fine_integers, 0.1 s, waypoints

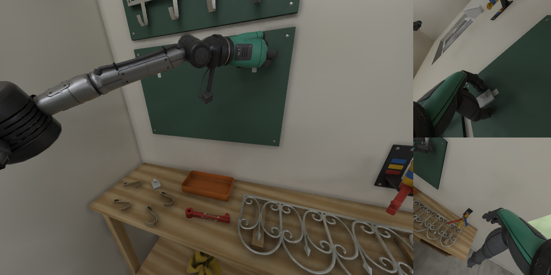R 419 -349 563, 0 0 -100, 100 0 0, 96, tips 15 -12 123, 21 106 124, 4 106 125, -13 107 122, -28 104 102. L 711 74 481, 100 -4 1, 4 100 7, 48, tips 16 -13 125, 24 -76 125, 6 -76 125, -10 -40 66, -21 -39 60. Base. Head 21 14. Camera 177 33 468, 85 34 -41, 34 -94 -7
41898,-34855,56336,22219,22207,3,9600,1496,-1202,12307,2112,10563,12425,395,10632,12533,-1254,10667,12163,-2815,10435,10224,71059,7443,48123,841,15540,216,4804,1559,-1315,12480,2389,-7608,12511,626,-7630,12533,-969,-4003,6606,-2150,-3933,5970,0,0,0,3580,2426

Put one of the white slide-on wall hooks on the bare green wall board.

41962,-34885,56321,22220,22210,-2,9600,1492,-1201,12307,2112,10562,12425,393,10631,12533,-1256,10666,12164,-2816,10434,10224,70712,7349,48064,836,15540,191,4700,1555,-1448,12484,2383,-7458,12506,623,-7624,12501,-969,-4003,6613,-2135,-3944,5972,1,40,-2,3580,2269
